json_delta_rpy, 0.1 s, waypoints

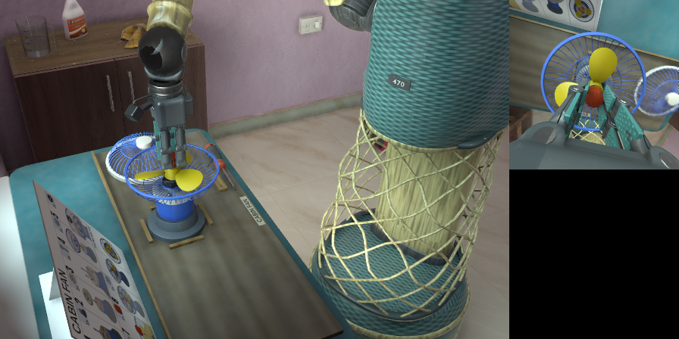R 778 -196 201, 0 -1 -100, -45 -89 1, 26. Camera 1383 551 864, -61 -53 -59, -66 75 2

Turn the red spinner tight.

{"arm": {"position": {"x": -0.1, "y": -0.1, "z": -2.0}, "rotation": {"roll": 0.1, "pitch": 0.0, "yaw": -8.3}, "grip": 0.01}}
